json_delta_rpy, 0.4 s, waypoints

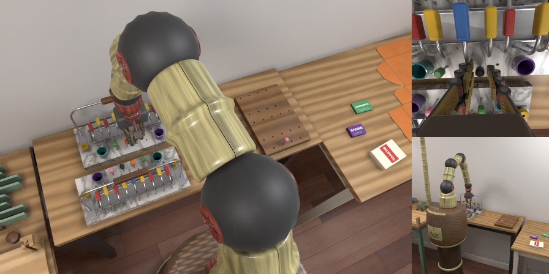R 583 141 49, 1 1 -100, 11 -99 -1, 25. Base. Camera 85 142 1005, 40 -22 -89, -30 -95 10

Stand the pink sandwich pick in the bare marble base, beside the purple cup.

{"arm": {"position": {"x": -4.3, "y": -14.6, "z": 40.9}}, "base": {"forward": 0.2, "left": 0.0, "turn_left": 0.0}}
